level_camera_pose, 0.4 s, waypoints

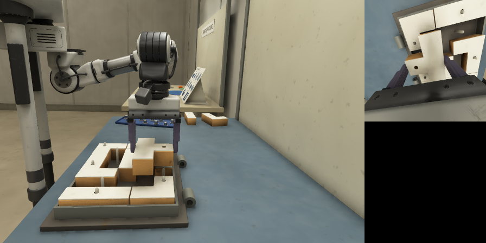R -59 200 528, 0 100 0, -100 0 -8, 88. Base. Camera 316, 1 25 97, 100 -3 0
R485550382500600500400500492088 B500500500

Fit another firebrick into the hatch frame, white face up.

R485551382500600500400500491078
